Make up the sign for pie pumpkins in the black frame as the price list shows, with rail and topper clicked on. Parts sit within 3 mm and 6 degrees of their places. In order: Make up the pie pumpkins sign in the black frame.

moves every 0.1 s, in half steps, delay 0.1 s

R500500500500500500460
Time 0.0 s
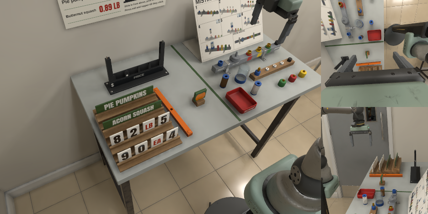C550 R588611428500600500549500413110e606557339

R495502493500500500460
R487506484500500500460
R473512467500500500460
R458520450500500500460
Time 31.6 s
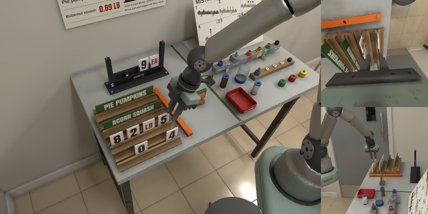C550 R514667381471594485548501412024e600553387

R500532490499500502500
R501522496
R502512501
R499504502
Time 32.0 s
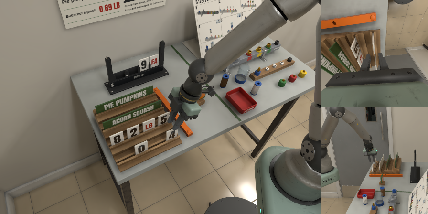C550 R515675378470594484548500412024e596554389

R499502502
hold
R500500500
hold
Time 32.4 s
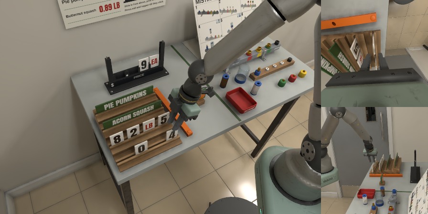C550 R515675378470594484548500412024e595555389

hold
R500512500
R502524501
R500536500
R500540500
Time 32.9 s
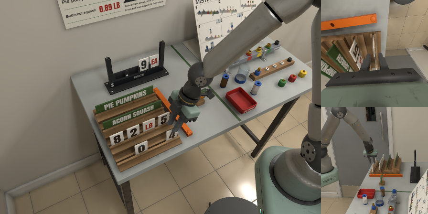C550 R515679378470594484548500412024e593556390

R500534500
R500524500
R500514500
R500506500
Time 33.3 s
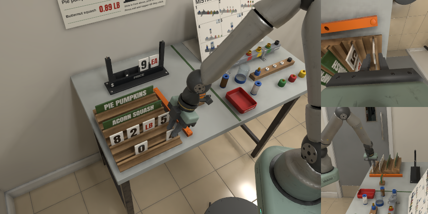C550 R515686378470594483548500412024e588559392

hold
hold
R500500500500500500476
hold
hold
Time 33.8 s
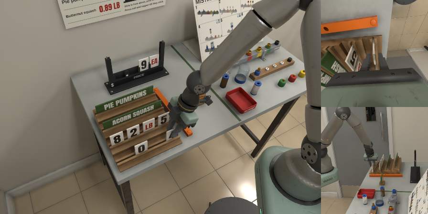C550 R515686378470594484548500412015e588559392

hold
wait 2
R500486500
R500468500
R500442500
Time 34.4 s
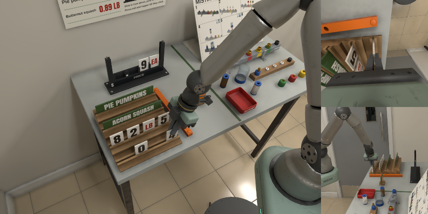C550 R515685378470594484548500412004e588558392

R499420502
R498402506
R493400515e562478478
R479418542
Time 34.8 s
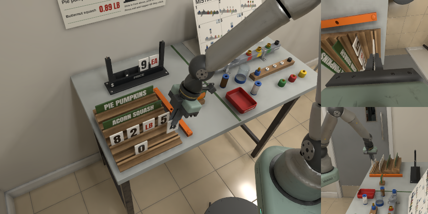C550 R515668379470594484548500412004e599552386

R462444572
R452474590
R448494597
R449500600
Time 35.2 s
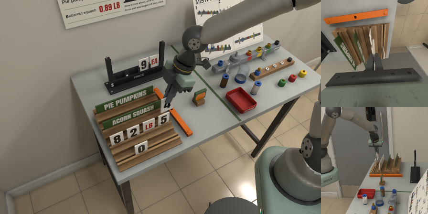C550 R508655392470594483548500412004e603555390

R450500599
R450500599
R450500599
R450502599e456562541
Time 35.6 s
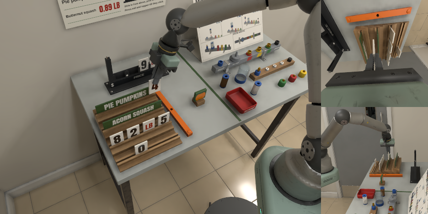C550 R497655414470594483548499412004e595566401

R450502599
R449500600
R448500597
R451500594
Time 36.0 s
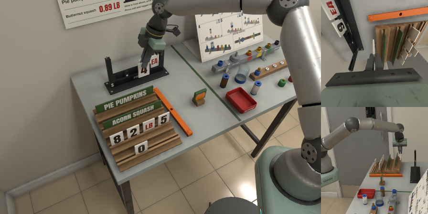C550 R486655436470594483548499412004e583581409

R453502588
R459510575
R469522557
R482538534
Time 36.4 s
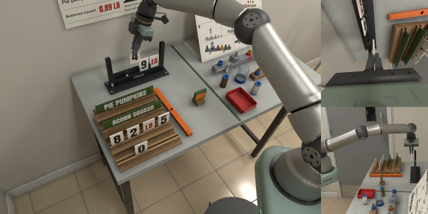C550 R476656455470594483548499412004e565598410

R491548514
R498540506
R499528502
R500516500
